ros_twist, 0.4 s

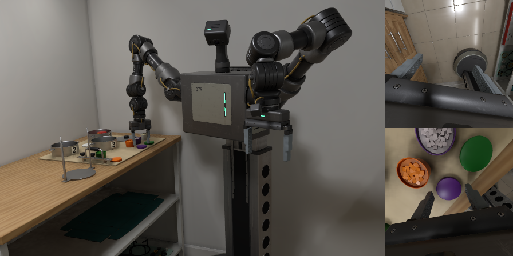R 82 -553 888, 0 0 -100, -94 35 0, 68. L 451 475 1083, 0 0 -100, 0 -100 0, 110. Base. Camera 1290 1008 1368, -70 -68 -21, -69 72 -4

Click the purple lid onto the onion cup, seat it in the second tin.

right_twist: {linear: {x: 0.000, y: 0.002, z: -0.027}, angular: {x: 0.00, y: 0.00, z: 0.00}}
right_gripper: {position: 0.068}
left_twist: {linear: {x: 0.000, y: 0.000, z: 0.000}, angular: {x: 0.00, y: 0.00, z: 0.00}}
left_gripper: {position: 0.110}
cmd_vel: {linear: {x: 0.000, y: 0.000}, angular: {z: 0.000}}
